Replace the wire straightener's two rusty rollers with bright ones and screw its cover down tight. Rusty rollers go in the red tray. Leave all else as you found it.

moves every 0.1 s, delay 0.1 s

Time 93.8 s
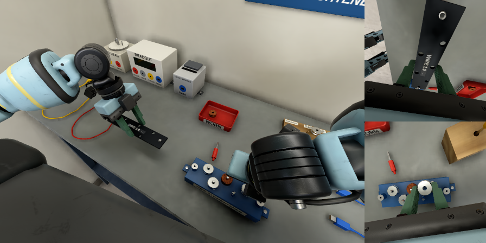C550 R540601285516594530589500454029e605521258 L466602325529594482552500586043e384565299

R484510487499506501500
R492505493500503500500
hold
hold
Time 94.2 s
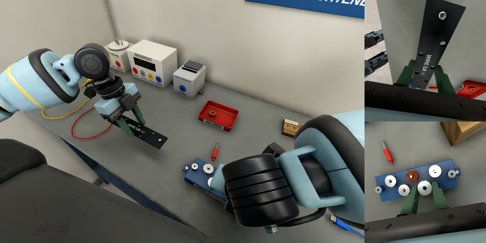C550 R534605280518594528585500447029e596525264 L466602325529594482552500586043e384565299

hold
R500503500
R500506500
R501507500
R501507500
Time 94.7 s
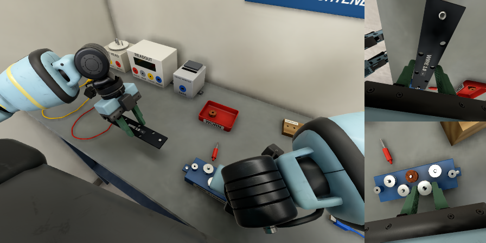C550 R534606280518594528585500447029e596526265 L466602325529594482552500586043e384565299

R500509500
R499511500
R500511500
R500509500
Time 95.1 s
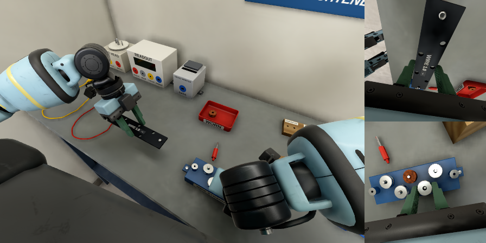C550 R534610280518594528585500447029e595529266 L466602325529594482552500586043e384565299

R500505500e499501501
R500502500e500499500
R500501500e501499500
hold
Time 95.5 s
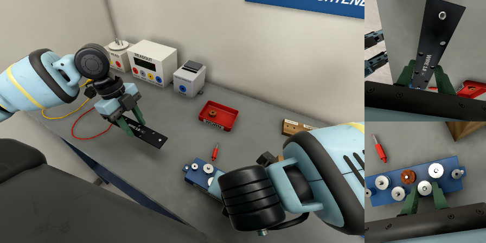C550 R534613280518594528585500447029e595531266 L466602325529594482552500586043e384565299

hold
hold
hold
R500500500500500500510
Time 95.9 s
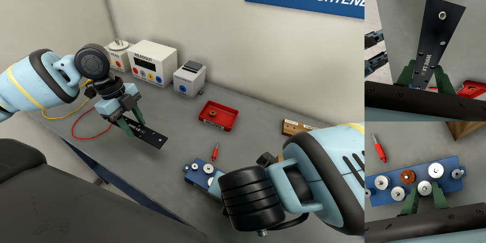C550 R534613280518594528585500447029e595531266 L466602325529594482552500586043e384565299

hold
hold
hold
R500496500
R500488500
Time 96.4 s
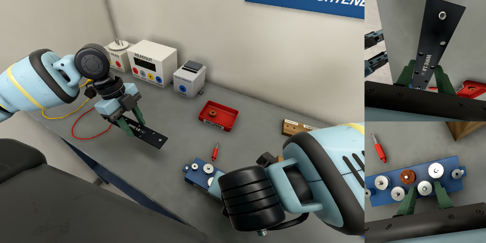C550 R534613280518594528585500447039e595531266 L466602325529594482552500586043e384565299

R500482501
R499480504
R499483511
R498491522501500500500e498492499
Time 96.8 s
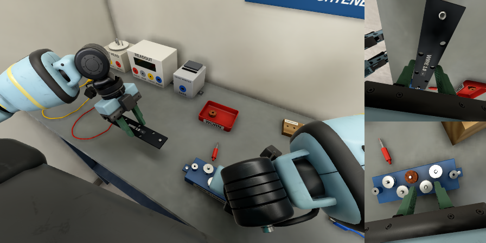C550 R534607281518594528585500447039e596527265 L466602325529594482552500586043e384565299

R497499526501500500503
R497506522501500499500
R498513513
R499515505
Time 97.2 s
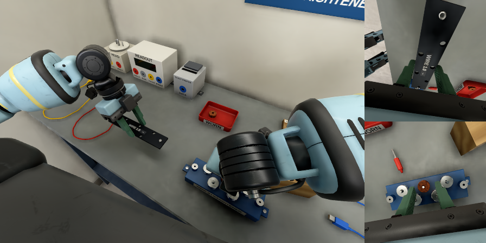C550 R533606290518594529585500447042e594527266 L467603325529594482552500586043e384566299

R500515501
R500514500
R500511499
hold
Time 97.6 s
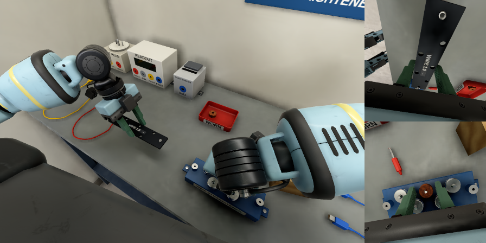C550 R533613292519594529585500447042e593531268 L467603325529594482552500586043e384566299

R500501500
R500500500500500501477
hold
R500500500500500500500
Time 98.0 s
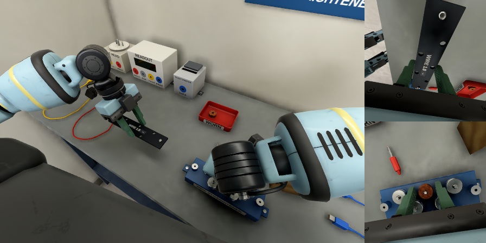C550 R533614292518594529585500447038e594532268 L467603325529594482552500586043e384566299

hold
hold
hold
R500491500
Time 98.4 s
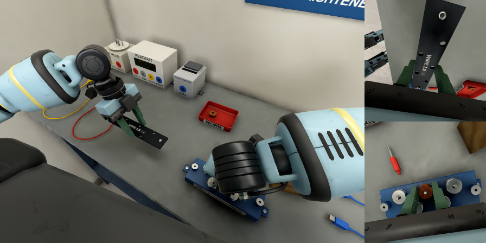C550 R533614292518594529585500447029e594532268 L467603325529594482552500586043e384566299

R500483501
R501481504e500486497
R502483511e501486497 Le499500501
R504484527
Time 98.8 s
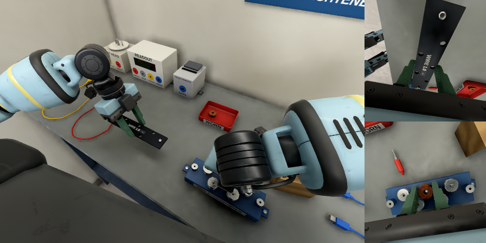C550 R533608292518594529585500447029e594528266 L466602325529594482552500586043e384565299

R507486540
R509491548500499500500
R508492552
R508495554e490504506
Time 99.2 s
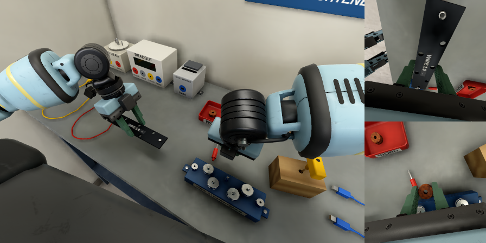C550 R536601310518594529585500448029e594526266 L466602325529594482552500586043e384565299

R509499554e486505508
R509505554501499500500
R509511553
R508517550501499500500
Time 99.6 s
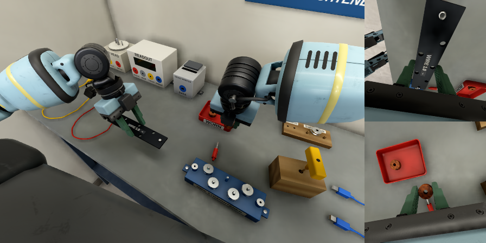C550 R540601330518594529586500448029e589529269 L466602325529594483552500586043e384565299

R506520545
R505518535
R503513524
R501507511
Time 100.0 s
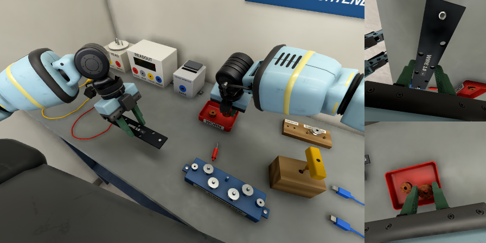C550 R544610350517594529586500449029e579539274 L466602325529594482552500586043e384565299

R500503503
hold
hold
R499507500500499500500
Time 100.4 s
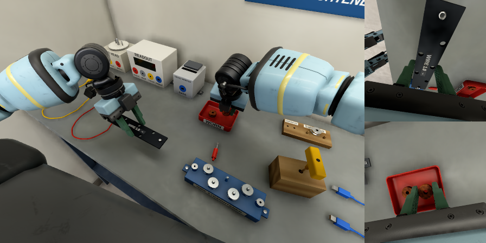C550 R544611352517594530586500449029e577541275 L466602325529594482552500586043e384565299

R499513500
R499516500
R499515500
R500513500
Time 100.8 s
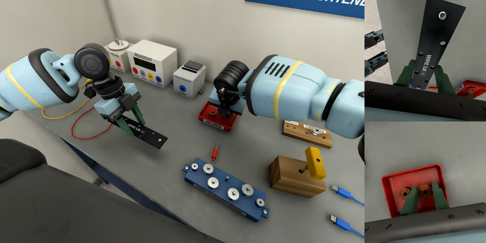C550 R544616352517594530586500450029e576544275 L466602325529594482552500586043e384565299

R500510500500500500510
R500506500500500500509
hold
hold
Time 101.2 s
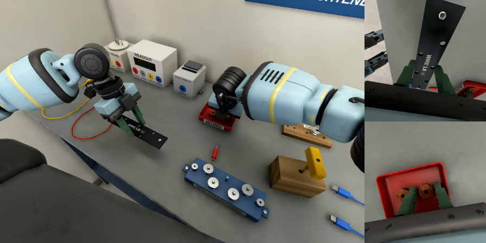C550 R544620353517594530586500450038e575546275 L466602325529594482552500586043e384565299

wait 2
R500490500
R503479499
R514473497
R526475493500499500503
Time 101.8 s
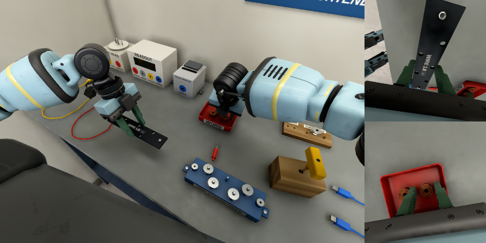C550 R544615352517594530586500450038e577544275 L466602325529594482552500586043e384565299

R538477491
R545480490500498500500e538482483
R548484488
R550487488500498500500
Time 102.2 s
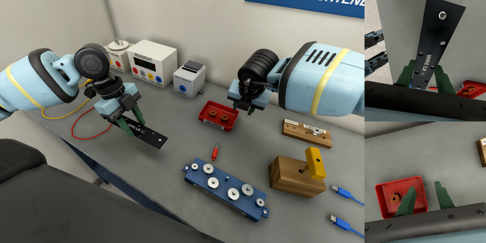C550 R559605349517594531587500451041e591536269 L466602325529594482552500586043e384565299

R551492488
R552497488499498500503
R552500488499498500500
R551502488500498501500
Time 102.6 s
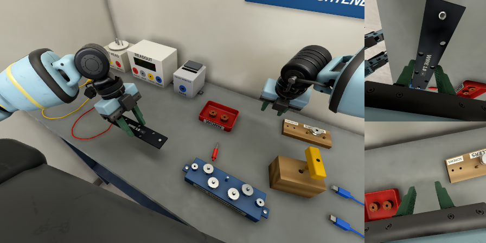C550 R578602344516594531588500453041e607534259 L466602325529594482552500586043e384565299

R551505487500498500500e526502476
R550508488e522504477
R549510489500499500500e519507480
R546511490500498500500e516506481
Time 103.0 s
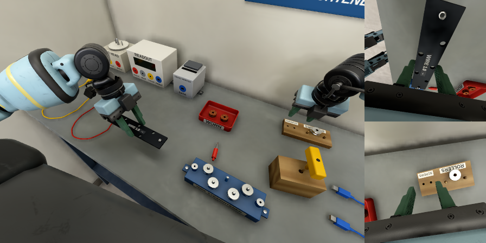C550 R603604338515594531590500456044e618535249 L466602325529594482552500586043e384565299

R536510491
R524505494
R511503497
R503501500500500500500
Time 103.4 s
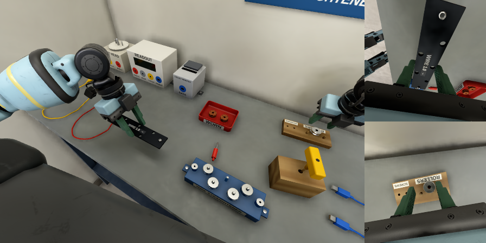C550 R619608334514594531591500458044e623538243 L466602325529594482552500586043e384565299

hold
hold
R500506500500500500494
R500513500500500500493
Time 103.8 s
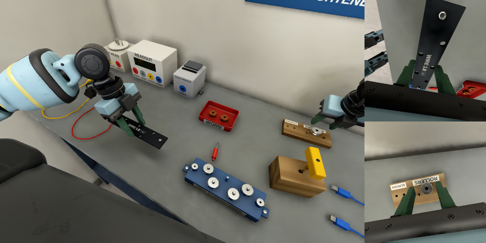C550 R620608334514594531591500458044e623538242 L466602325529594482552500586043e384565299

R500516500
R500514500
R500512500
R500511500
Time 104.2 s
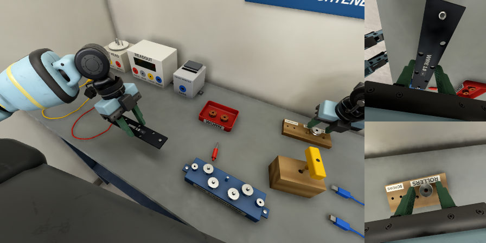C550 R620614334514594531591500458044e623541243 L466602325529594482552500586043e384565299

hold
hold
R500500500500500500481
hold
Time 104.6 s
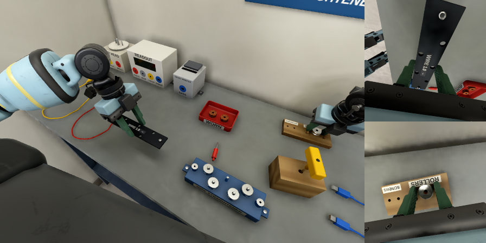C550 R620617334514594531591500458037e623543244 L466602325529594482552500586043e384565299

hold
hold
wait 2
R500491499
R498481498
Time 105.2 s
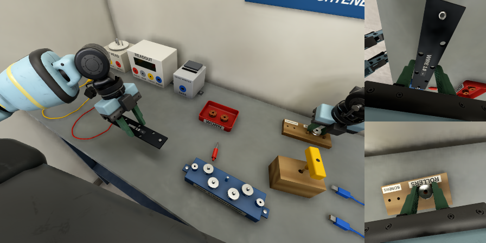C550 R620617334514594531591500458029e623543244 L466602325529594482552500586043e384565299

R488475494
R476475489500501500500
R468473484
R463471481499502500500
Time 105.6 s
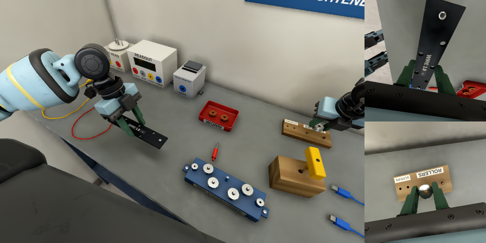C550 R615607331514594531590500457029e624538241 L466602325529594482552500586043e384565299

R460473479e500479495
R458476479500502500500e497480499
R456482478e496485501
R455485478499502501500e494486504
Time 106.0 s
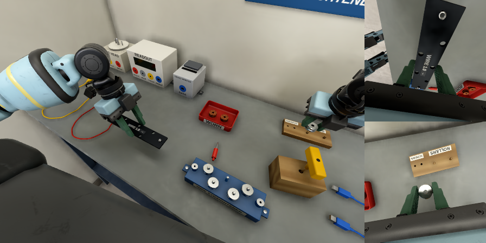C550 R598596323516594531589500455029e624529239 L466602325529594482552500586043e384565299

R454492476499502501500
R453496476499502500500
R453500476500502500500
R453503477500502500500
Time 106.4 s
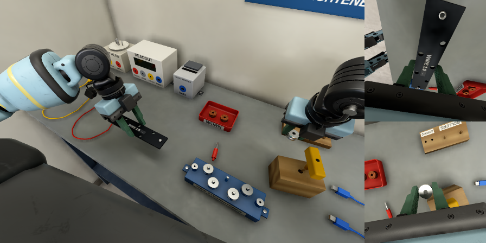C550 R575592312516594530588500452029e621524242 L466602325529594482552500586043e384565299

R453507477e480496522
R454511477499502500500e477497524
R455514477e474500525
R456517477500502500500e473505526
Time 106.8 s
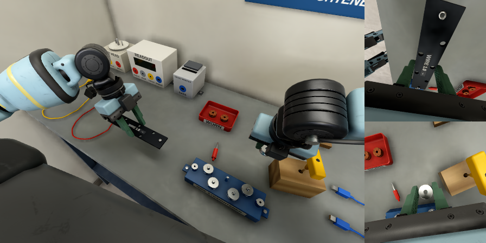C550 R555595302517594530586500450029e613523251 L466602325529594482552500586043e384565299

R458519479500502501500e470509526
R461520480e470510524
R470515485500501500500
R480510490
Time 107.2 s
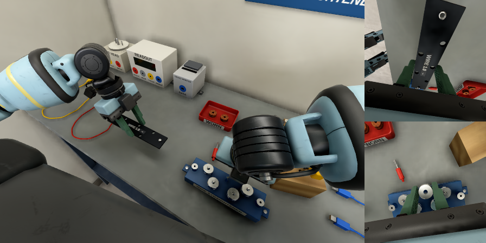C550 R537603293518594529585500448029e600526262 L466602325529594482552500586043e384565299

R490505495
hold
R500500500
hold
hold
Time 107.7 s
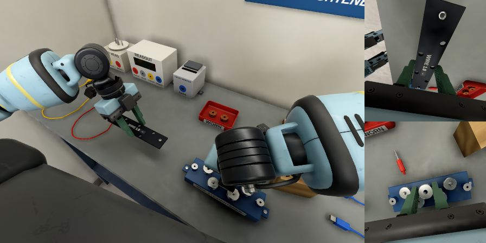C550 R533605291518594529585500447029e595527266 L466602325529594482552500586043e384565299

R501503500
R501506500
R501507500
R500507500
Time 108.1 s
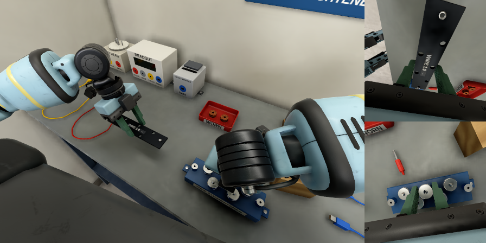C550 R533606291518594529585500447029e595528266 L466602325529594482552500586043e384565299

R500509500
R500511500
R500510500
R500508500
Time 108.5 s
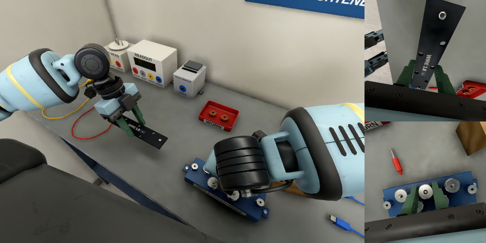C550 R533611291518594529585500447029e595531267 L466602325529594482552500586043e384565299

R500506500
R500504500
hold
hold
R500500500
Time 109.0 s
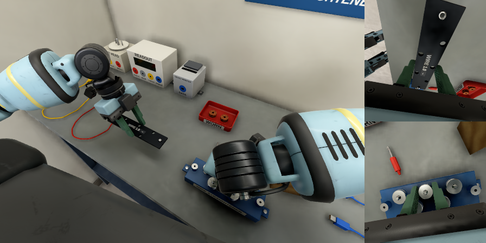C550 R533613291518594529585500447029e594533267 L466602325529594482552500586043e384565299

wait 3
R500500500500500500510
R500500500500500500509
hold
hold
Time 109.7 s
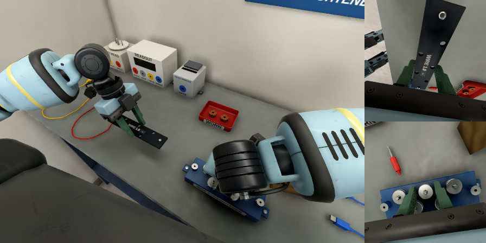C550 R533613291518594529585500447038e594533267 L466602325529594482552500586043e384565299

R500496500 L503499498
R500487500 L511496493
R503477500 L522493487
R510470499 L533490481
R518466499 L540489476
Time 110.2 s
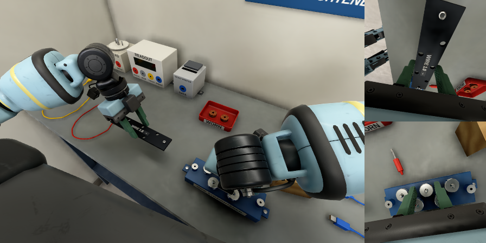C550 R533609291518594529585500447038e596530266 L470601323529594482552500586043e387566301

R527462499e526475476 L543490474
R533460498 L545492473
R538461498 L545495473
R542468498 L545498473
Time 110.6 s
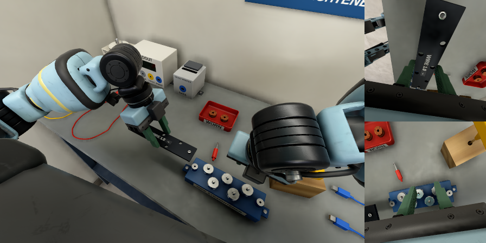C550 R544591291518594530585501448038e607520256 L490597311529594483552500586043e402570310

R546474499 L545501473
R550483498e533498456 L545504473
R553491498 L544508474
R553497497 L542512475
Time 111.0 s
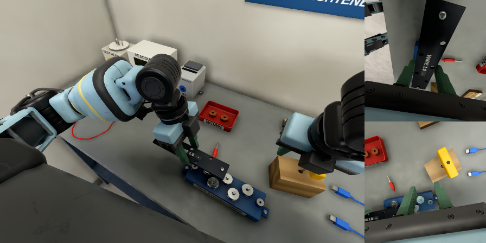C550 R564580290518594529585500448038e622517237 L509597299529594482552500586043e422575316

R554500498500501500500 L541515475
R552505498 L535514479
R549513498e516516464 L526511484
R540519498e512515471 L516507490
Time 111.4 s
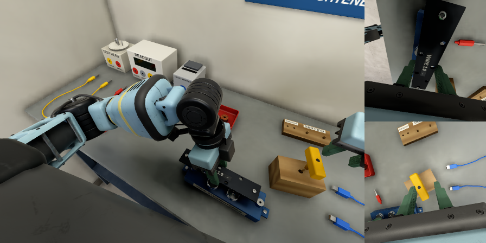C550 R585579289517594529585501447038e633524219 L525603290529594482552500586043e441579315

R527519499e507512482 L507503496
R515515500 Le501497501
R506508500
R501502500
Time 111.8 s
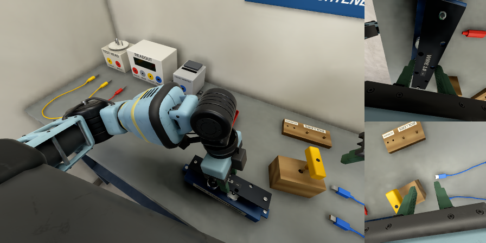C550 R601588288518594529585500447038e636529210 L531605286529594482552500586043e445580315

hold
hold
L500501500
L499503500
L499504500500500501500
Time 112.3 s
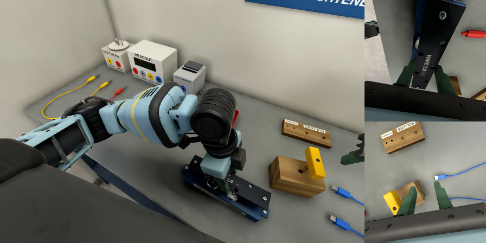C550 R601588288518594529585500447038e636529210 L531605286529594482552500586043e445580315

L500504500
L500505500
L500505500
L500504500
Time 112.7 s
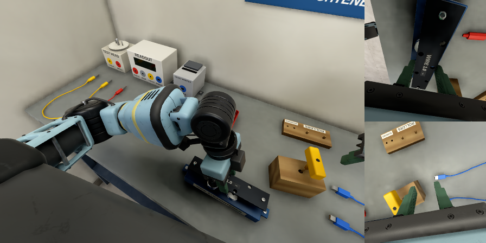C550 R601588288518594529585500447038e636529210 L531608286528594482552501586043e445581314

L500504500
L500504500
L500503500
L500502500
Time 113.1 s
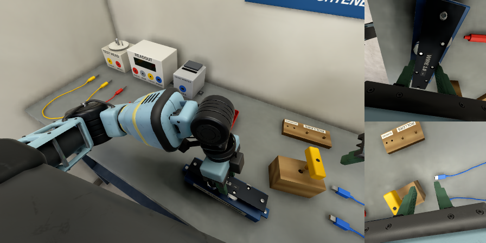C550 R601588288518594529585500447038e636529210 L531610286528594482552501586043e444582314

hold
L500501500500500500511
hold
hold
